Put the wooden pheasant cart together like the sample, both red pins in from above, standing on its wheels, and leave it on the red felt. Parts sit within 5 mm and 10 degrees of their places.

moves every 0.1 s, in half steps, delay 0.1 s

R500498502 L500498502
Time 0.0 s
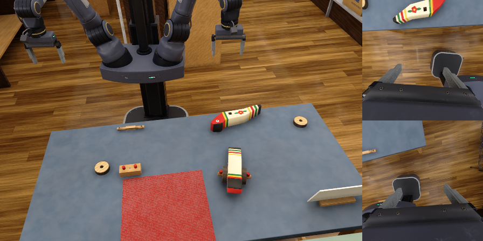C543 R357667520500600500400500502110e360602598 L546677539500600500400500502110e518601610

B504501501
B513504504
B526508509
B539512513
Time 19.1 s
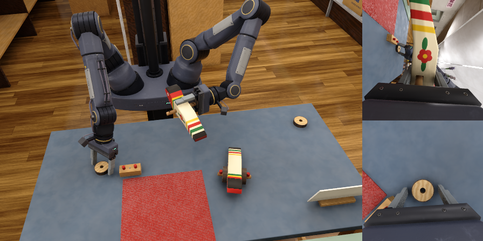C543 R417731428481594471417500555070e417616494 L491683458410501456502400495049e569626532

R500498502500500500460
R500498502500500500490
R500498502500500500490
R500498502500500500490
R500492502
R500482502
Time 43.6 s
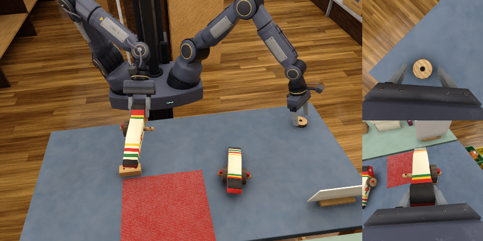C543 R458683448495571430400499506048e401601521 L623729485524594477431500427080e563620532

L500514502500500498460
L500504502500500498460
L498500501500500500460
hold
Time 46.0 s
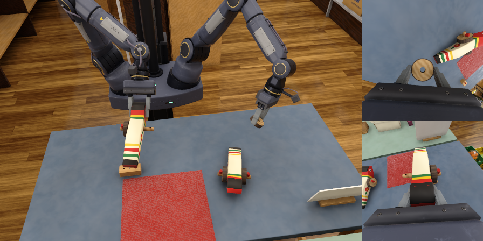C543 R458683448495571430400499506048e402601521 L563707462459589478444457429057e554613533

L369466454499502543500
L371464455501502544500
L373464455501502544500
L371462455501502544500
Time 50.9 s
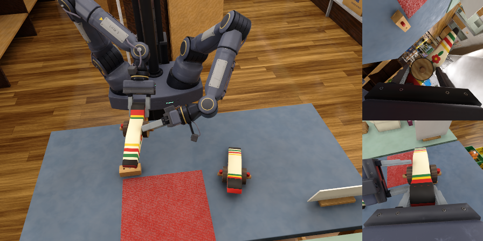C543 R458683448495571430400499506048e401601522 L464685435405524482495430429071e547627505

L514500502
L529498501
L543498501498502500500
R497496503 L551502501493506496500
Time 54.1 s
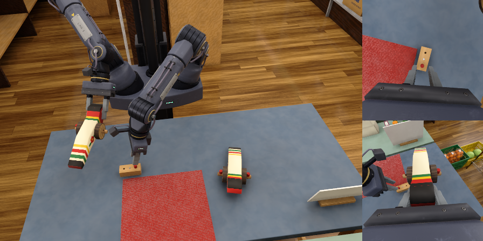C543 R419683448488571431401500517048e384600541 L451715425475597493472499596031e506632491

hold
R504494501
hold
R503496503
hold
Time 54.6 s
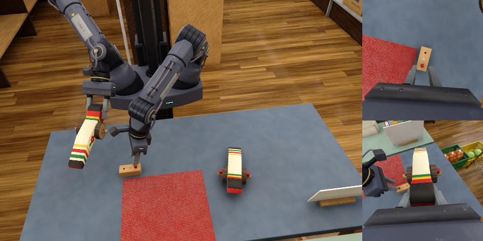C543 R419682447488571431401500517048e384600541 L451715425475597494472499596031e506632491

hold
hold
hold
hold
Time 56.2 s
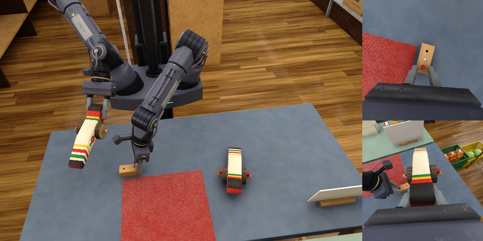C543 R419682448488571431401500517048e384600541 L452725425475597493472500596031e506635489

hold
hold
hold
hold
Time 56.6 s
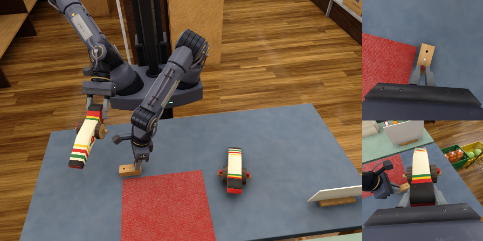C543 R419682448488571431401500517048e384600541 L452725425476597492472501596011e506635489

hold
L501490502
L501480502
R506496501 L503466503
R514496502 L507452504
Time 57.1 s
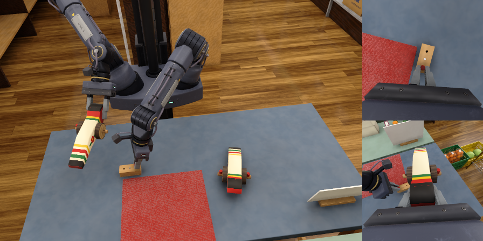C543 R419682448488571431401500517048e384600541 L452722425476597492472501596011e506633490

R524496502 L519436507500504502500
R532496504498498500500 L532424510500510500500
R543496503498496500500 L547414516502516500500
R547496502498496500500 L550406521502522500500
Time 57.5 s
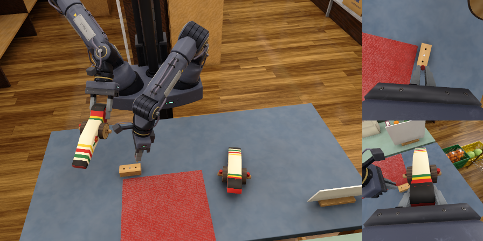C543 R424682448489571431401500516048e386600538 L457709426475597493476501597011e512627494

R545496503498496500500 L542396523500526500500
R536496503 L521392524500528500500
R522498504 L490392522500530500500
R512498501 L463398517500530500500
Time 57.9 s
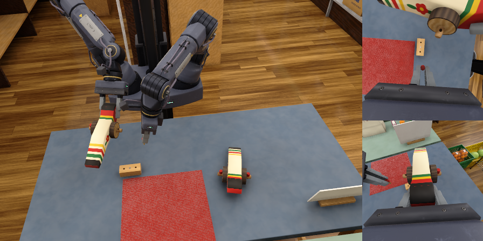C543 R432682448490571430401500514048e389600534 L463687431474596498495501600011e516621500

R506498501 L441422512500524498500
L433446512500518500500
L438476509500512500500
L449494508500508500500
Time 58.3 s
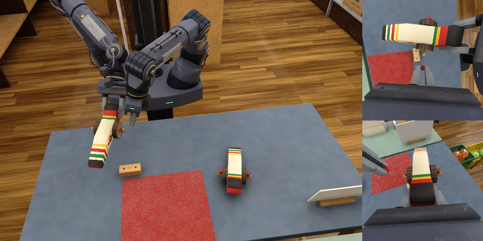C543 R433683448490571430401500514048e389600533 L452673433474597502511500599011e506623498

L464506505
L480508505
L491506504
hold
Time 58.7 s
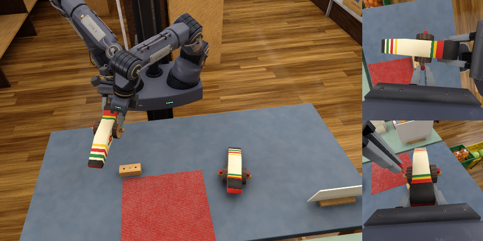C543 R433683448491571430401501514048e389600533 L445674434475597503513500599011e503624497

hold
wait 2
L503500503
L503504503498502500500
L501508502497502497500
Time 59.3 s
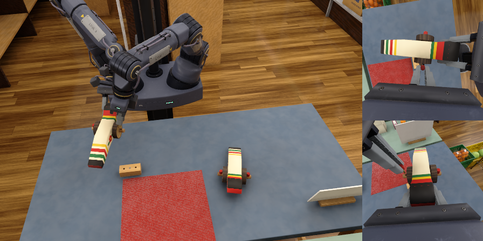C543 R433682448491571430401501514048e389600533 L445675434475597503514501599011e503624497

L501510502
L501510502
L504508501
L501508502500502500500
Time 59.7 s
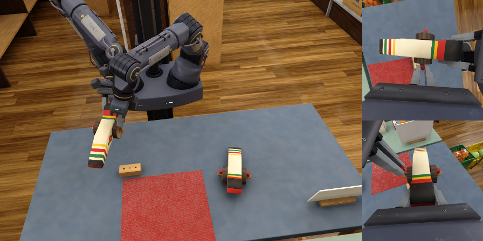C543 R433682448491571430401501514048e389600533 L445677433476597502514501599011e503624497

L501510502
L501510502
L501508502
R501496502498500501500 L501508502
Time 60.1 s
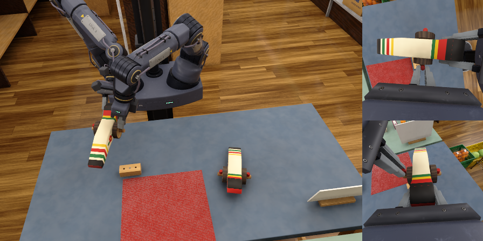C543 R433683448491571430401501514048e389600533 L445679434476597502515501599011e504624497

L501510502
L501510502
L501508502
L501506502
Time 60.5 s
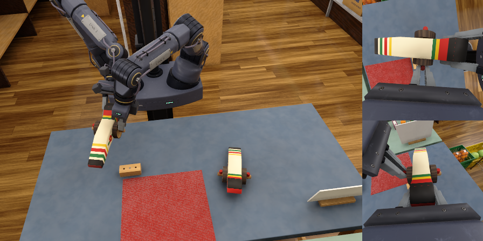C543 R433682448490571430401500514048e389600533 L445681434476597502515501599011e504625497

hold
hold
hold
L501498502500500500513
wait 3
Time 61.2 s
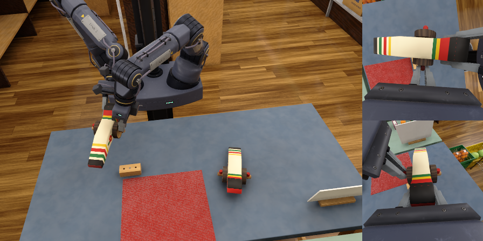C543 R433682448490571430401500514048e389600533 L445682434476597502515501599015e504625497

hold
hold
L502494500
L504486501
R500496500 L510474502
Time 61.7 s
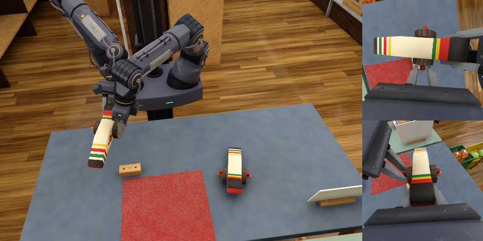C543 R433682448490571430401500514048e389600533 L445681433476597503515501599024e504625497

R500498500498498500500 L519462505
R501502490498496500500 L534456511
R498508475498492501500 L552458515
R501518455500486502500 L567466521
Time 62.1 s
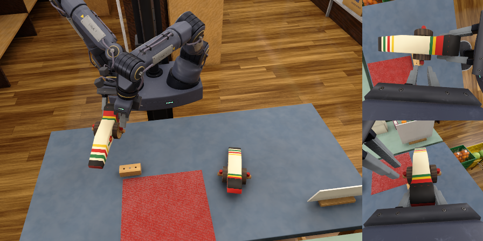C543 R433683446492571430401500512048e389600532 L450674434476597502515501599024e508621500

R507528434500480500500 L580474527
R518534422498476500500 L585480530
R532538415498474501500 L587482531
R550538416498472501500 L589484531
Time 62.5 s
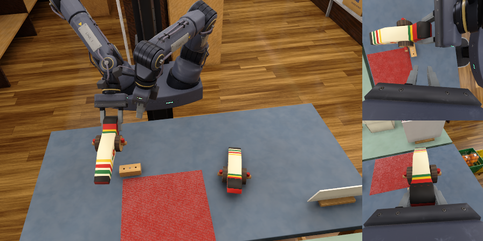C543 R436690432502571430400500497048e394603519 L466669440476597502515502599024e521614508

R563534421498474500500e529534412 L589484531
R576532429498476500500e532540415 L591482531
R586530437498478500500 L587482531
R595526444498478500500 L585484530
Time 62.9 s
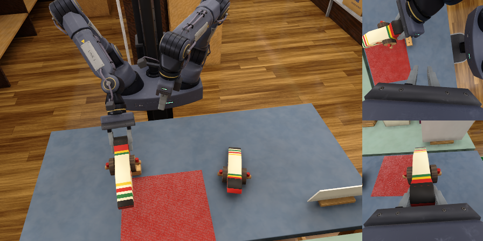C543 R449698415514571431402500479048e401610502 L485666446476597502515502599024e531610518

R598524449498480500500 L583484530
R589528457498484500500 L574486527
R577536466498486500500 L561488522
R553542478498490500500 L539492516
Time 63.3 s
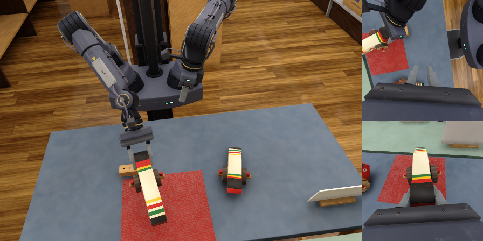C543 R468705405523572434406499467048e410620489 L501663451476597502515502599024e538608526

R532550488498494500500 L520496509
R516552496 L507498506
R506550500 L501498502
R502538500
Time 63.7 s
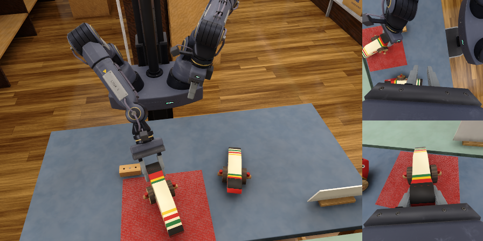C543 R474716402525571435407499463048e417625484 L505662453476597502515501599024e539607528

R500526502
R500514502
R500508502
R498502501499500498500
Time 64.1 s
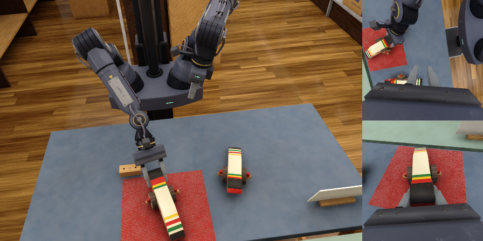C543 R474722402526571435407499463048e419627483 L506662452476597502515501599024e539607527

hold
hold
R500498502
hold
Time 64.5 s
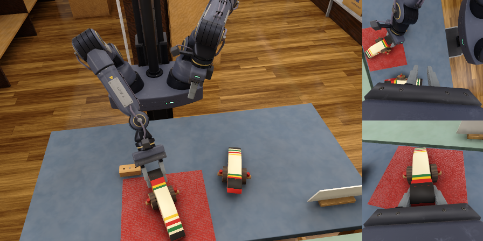C543 R474722402526571435407500463048e418628483 L506662452476597502515501599024e539607527

hold
hold
R498500501 L498498501
hold
hold
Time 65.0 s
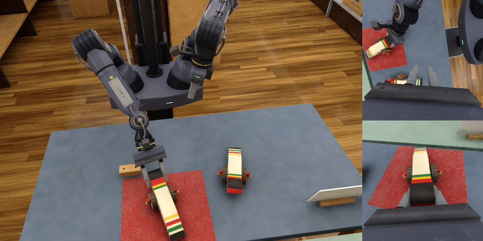C543 R474722402526571434407500463048e418628483 L505662452476597502515501599024e538607527

R498500501
hold
R498502501502500500518
hold
hold
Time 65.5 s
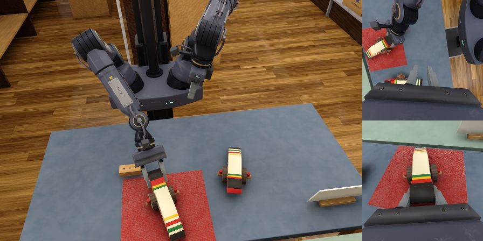C543 R474723402526571435407500462056e418628483 L505662452476597502515501599024e538607527

hold
hold
R496492507
R495486513
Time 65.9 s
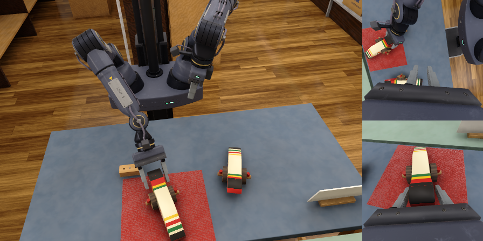C543 R473723402526571435407500463066e418627483 L505662452476597502515501599024e538607527

R492476523
R488470530
R484456537
R483446543
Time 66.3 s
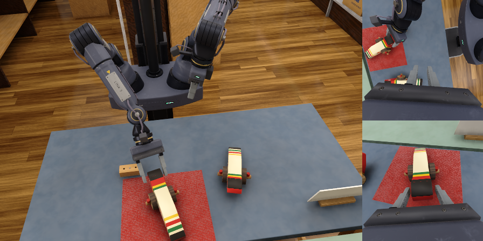C543 R471717408526571435407500463066e415622488 L505662452476597502515501599024e538607527

R484436547
R482430547
R483432541
R487440534
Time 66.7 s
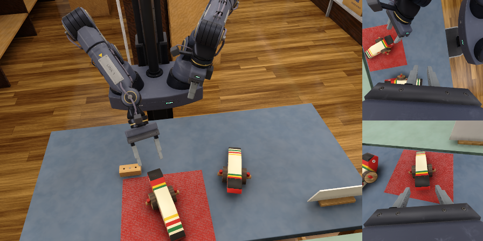C543 R468703417526571435407500463066e408612498 L505662452476597502515501599024e538607527

R490454524
R494470517
R496486509
hold
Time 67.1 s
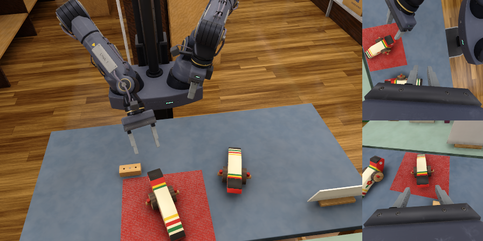C543 R466696420526571435407500463066e404609503 L505662452476597502515501599024e538607527

hold
hold
hold
hold
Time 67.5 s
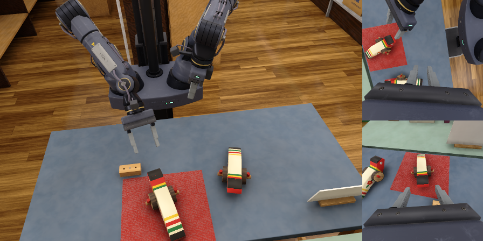C543 R466696420526571435407500463066e404609503 L505662452476597502515501599024e538607527

hold
hold
hold
hold
